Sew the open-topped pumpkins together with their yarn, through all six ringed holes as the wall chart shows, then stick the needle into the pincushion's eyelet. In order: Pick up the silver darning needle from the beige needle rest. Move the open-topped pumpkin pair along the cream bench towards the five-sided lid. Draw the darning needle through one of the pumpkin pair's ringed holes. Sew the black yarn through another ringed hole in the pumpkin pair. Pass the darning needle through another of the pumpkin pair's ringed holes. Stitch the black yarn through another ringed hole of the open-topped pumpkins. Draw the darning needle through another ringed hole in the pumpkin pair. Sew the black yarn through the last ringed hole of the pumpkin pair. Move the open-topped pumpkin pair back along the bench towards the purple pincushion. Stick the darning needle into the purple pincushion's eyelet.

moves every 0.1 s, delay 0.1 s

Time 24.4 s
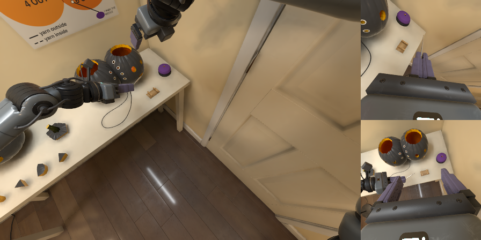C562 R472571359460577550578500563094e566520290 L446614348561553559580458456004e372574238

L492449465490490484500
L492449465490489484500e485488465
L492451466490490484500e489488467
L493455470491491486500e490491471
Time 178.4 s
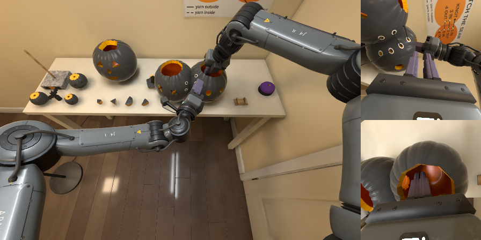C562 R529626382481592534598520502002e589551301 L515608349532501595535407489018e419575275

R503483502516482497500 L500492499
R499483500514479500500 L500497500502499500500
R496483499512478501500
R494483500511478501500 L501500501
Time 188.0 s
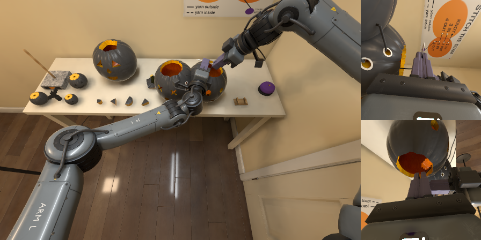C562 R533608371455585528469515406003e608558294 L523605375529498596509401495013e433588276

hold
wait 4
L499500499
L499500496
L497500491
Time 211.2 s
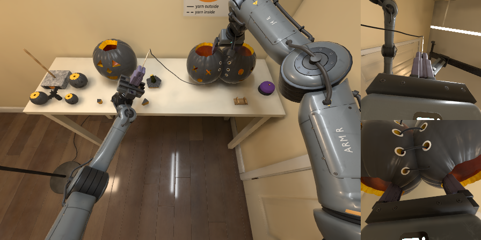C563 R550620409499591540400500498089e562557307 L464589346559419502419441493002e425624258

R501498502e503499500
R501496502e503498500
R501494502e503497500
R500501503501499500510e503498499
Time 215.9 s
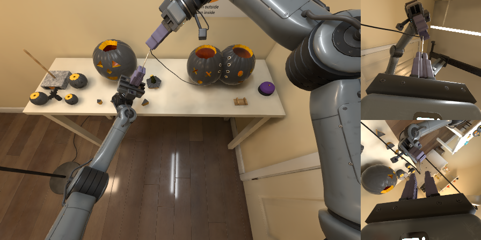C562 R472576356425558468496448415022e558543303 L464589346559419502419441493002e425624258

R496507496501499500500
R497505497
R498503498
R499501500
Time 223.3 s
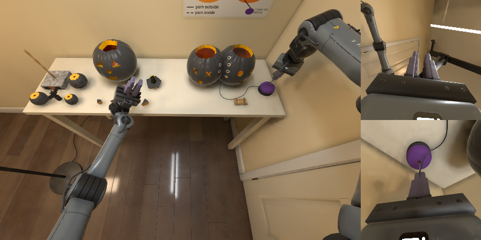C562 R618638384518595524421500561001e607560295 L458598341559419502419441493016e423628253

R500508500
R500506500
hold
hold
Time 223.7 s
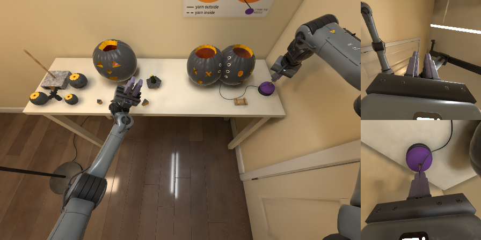C562 R618640384518595524421500561001e607562295 L458598341559419502419441493016e423628253

R500500500
hold
hold
hold
R500500500500500500533
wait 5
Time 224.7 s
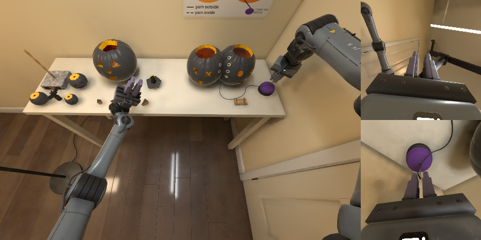C562 R618640384519595524421500561028e607562295 L458598341559419502419441493016e423628253

hold
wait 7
R500497500
R500490500
R498481500
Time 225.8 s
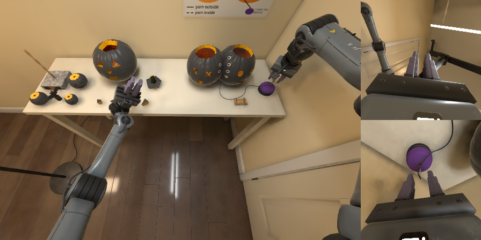C562 R618639384519595524421500561033e607561295 L458598341559419502419441493016e423628253

R494471500
R489465498
R485460497
R482459496
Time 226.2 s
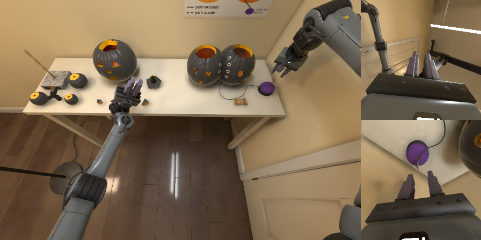C562 R616628383518595524421500561033e607556294 L458598341559419502419441493016e423628253

R482461496e492476498
R486468497e490476498
R491479498
R495490499
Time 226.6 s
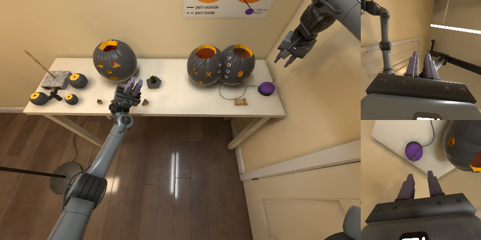C562 R608610382518595524421500561033e603545293 L458598341559419502419441493016e423628253

hold
R499499500
hold
hold
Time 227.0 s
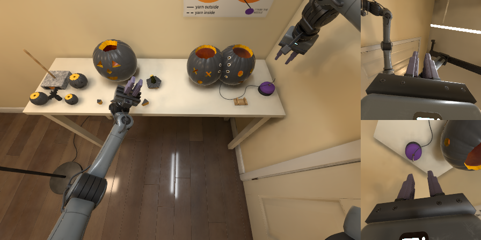C562 R607608381518595524421500561033e603545293 L458598341559419502419441493016e423628253

hold
hold
hold
hold
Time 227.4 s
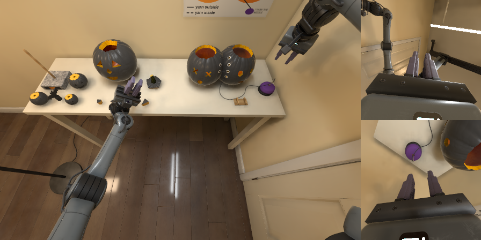C562 R607608381518595524421500561033e603545293 L458598341559419502419441493016e423628253

hold
hold
hold
hold
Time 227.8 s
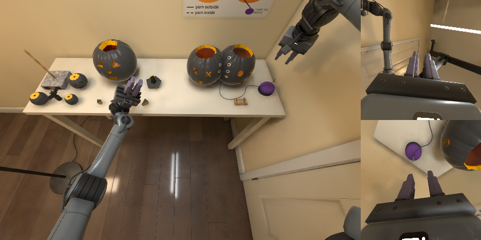C562 R607608381518595524421500561033e603545293 L458598341559419502419441493016e423628253

done
